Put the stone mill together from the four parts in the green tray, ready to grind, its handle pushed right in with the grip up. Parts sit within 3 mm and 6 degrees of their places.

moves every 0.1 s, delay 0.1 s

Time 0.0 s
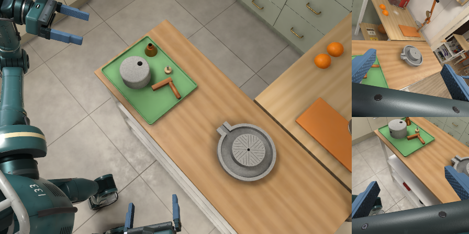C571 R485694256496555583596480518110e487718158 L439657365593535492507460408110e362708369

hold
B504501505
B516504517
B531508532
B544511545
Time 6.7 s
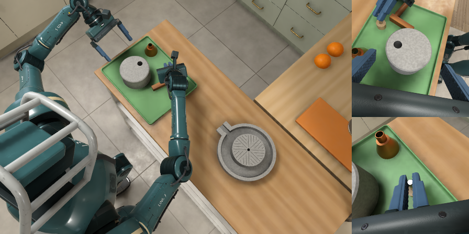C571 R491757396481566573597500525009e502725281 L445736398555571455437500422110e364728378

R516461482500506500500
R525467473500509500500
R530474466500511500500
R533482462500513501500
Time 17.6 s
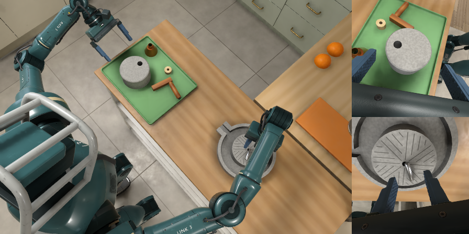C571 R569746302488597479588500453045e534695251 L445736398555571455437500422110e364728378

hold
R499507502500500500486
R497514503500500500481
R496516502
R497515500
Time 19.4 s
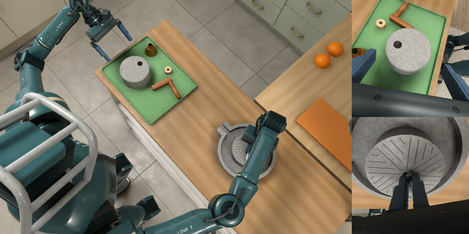C571 R568756302489597478588500453009e534700251 L445736398555571455437500422110e364728378

R500485500508499497500
R501486501513499496500
R501491502516498495500
R500495502516498494500
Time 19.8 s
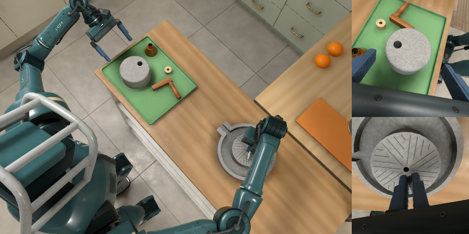C571 R569750302496600496589502455009e538699237 L445736398555571455437500422110e364728378

R500495502516498494500
R500495502517498494500
R500495501517498494500
R500496501517498494500
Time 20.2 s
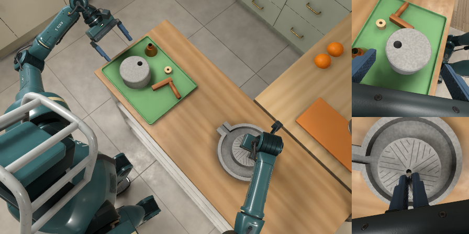C571 R569748303506598521591503458009e539702222 L445736398555571455437500422110e364728378

R500497502517498494500
R500497502517498494500
R500497502517497494500
R500497501517497494500
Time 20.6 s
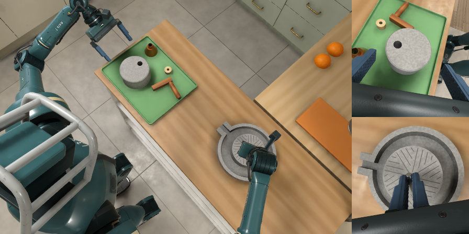C571 R569746304514588546593504463009e537706208 L445736398555571455437500422110e364728378

R499497501517498494500
R499497501517498494500
R500498501517498494500
R500499501516498494500
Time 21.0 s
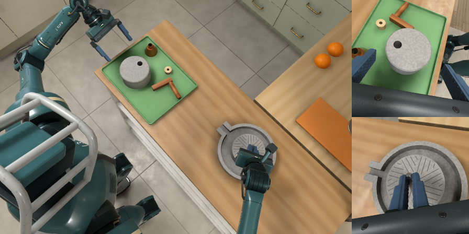C571 R569745304520572567594505466009e534710197 L445736398555571455437500422110e364728378

R499498501517498494500
R499498500517497494500
R499498500517497494500
R499499500517498494500
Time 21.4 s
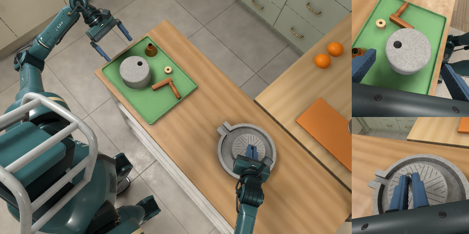C571 R569744304524550583596503471009e529713189 L445736398555571455437500422110e364728378

R498500500517498494500
R498499500515498494500
R499499500513498495500
R500499499510499496500
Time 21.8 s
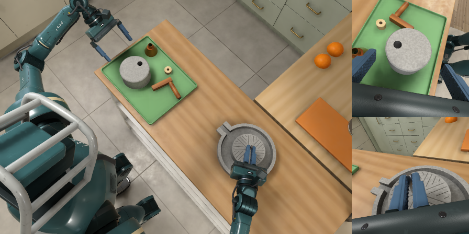C571 R568744304525528593597501474009e526717185 L445736398555571455437500422110e364728378

hold
hold
hold
hold
R500500500
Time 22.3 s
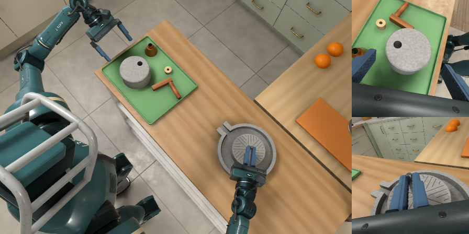C571 R568744304525524594597500474009e524720184 L445736398555571455437500422110e364728378

hold
R501502501
R502504501
R502505501
R502505501
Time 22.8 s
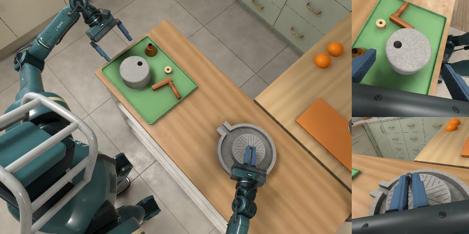C571 R569745304525524594597500474009e524722185 L445736398555571455437500422110e364728378

R501505501
R501505501
R501506500
R500506500
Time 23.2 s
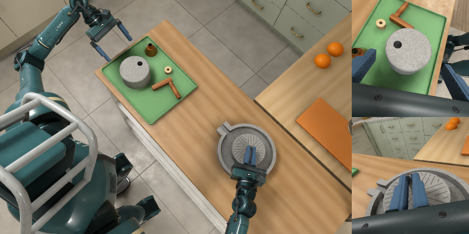C571 R569748304525524594597500474009e523724186 L445736398555571455437500422110e364728378

R500505500
R500506500
R500506500
R500505500
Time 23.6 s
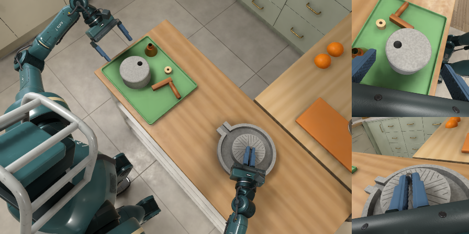C571 R569750304525524594597500474009e523726186 L445736398555571455437500422110e364728378

R500505500
R500505500
R500506500
R500506500
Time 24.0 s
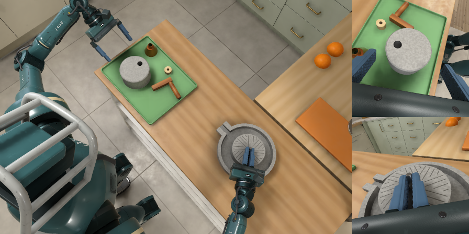C571 R569753304525524594597500474009e522729187 L445736398555571455437500422110e364728378

R500504500
R500502500
hold
hold
R500502500500500500521
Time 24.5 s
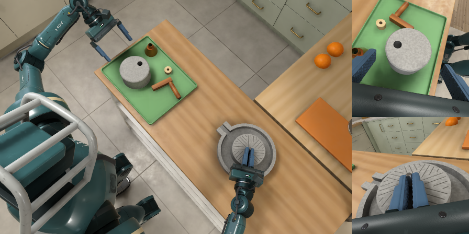C571 R569754304525524594597500474009e521730187 L445736398555571456437500422110e364728378

hold
hold
hold
hold
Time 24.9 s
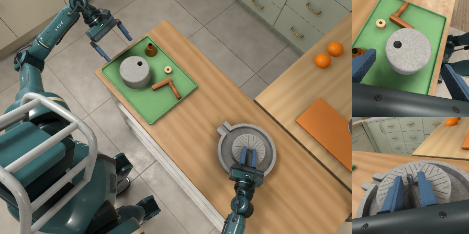C571 R569754304525523594597500474030e521730187 L445736398555571455437500422110e364728378

hold
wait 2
R498491494 L501508501500502500500e497495501
R495480489 L502517503500505500500e497491503
R485472497498496500500 L502526504500508500500e502496503
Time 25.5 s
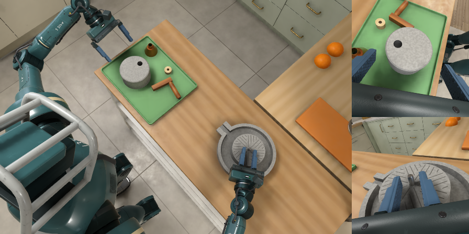C571 R568749302525523594597500474030e522725184 L446739398553571453434500425110e363726379

R472474510496492501507 L502531504500508500500e508504502
R464481520494490501500 L502528504500506500500e508508500
R460488526493489501512 L501520502500504500500
R457493530494488501500 L500511501
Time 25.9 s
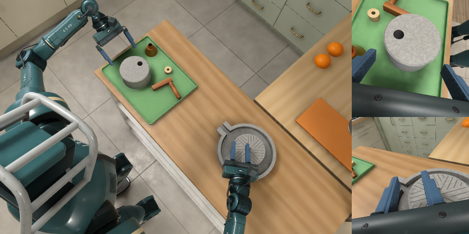C571 R554740310511531594599500488045e527715186 L447751400548570448427500432110e366729379

R458497531494488501510
R457498532493488500500
R457500531493488500508
R459501531494489500500
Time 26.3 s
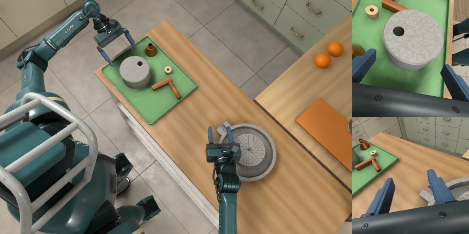C571 R535740324494540591600500506063e532718199 L447752400548571448427500432110e366729379

R459501531494489499508
R459502531494488499500e508499540
R459503531494488499508
R459504531494488498500
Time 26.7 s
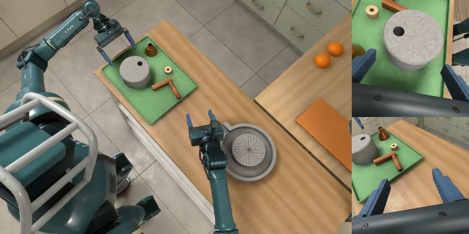C571 R517740338479548585597500524079e536718217 L447752400548571448427500432110e366729379

R459505531494488498508
R461504531494489498500
R461505531494489497509
R460506530494488497500
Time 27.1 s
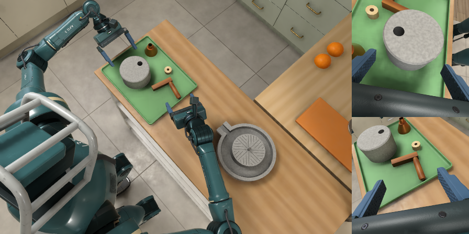C571 R499743352466557575591500541096e534718238 L447752400548571448427500432110e366729379

R461506530494488497510
R461507531495489497500
R462508531495489496505
R462509530495489496500
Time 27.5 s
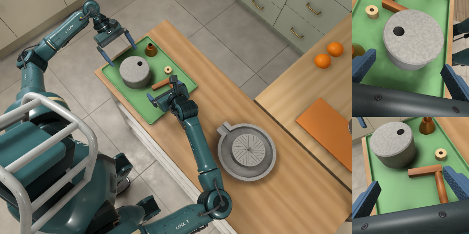C571 R482746366457565563582500557110e526716260 L447752400548571448427500432110e366729379

R463511529496490496500
R470512524497492497500
R478512518497493498500
R488508510
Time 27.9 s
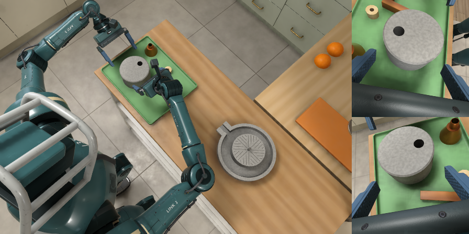C571 R468751377452570552574501568110e514715276 L447752400548571448427500432110e366729379

R496502503500499499500
R501500500
hold
R500501500 L501502500
